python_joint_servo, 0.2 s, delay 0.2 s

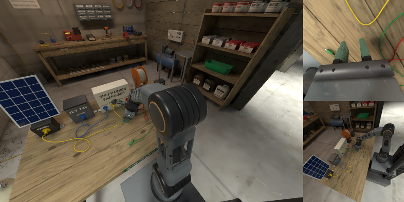R joints 6 3 125 32 47 -88, 438 33 95, 21 37 -91, 87 -49 0, 32. Torso joints 386. Base. Camera 10 120 601, 63 -41 -66, -55 -84 0
arm.servo_j([0.107, 0.045, 2.178, 0.562, 0.816, -1.531])
arm.gripper.move(0.032)
torso.move(0.386)
base.move(0.000, 0.000, 0.000)

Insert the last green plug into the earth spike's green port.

arm.servo_j([0.107, -0.026, 2.316, 0.544, 0.961, -1.990])
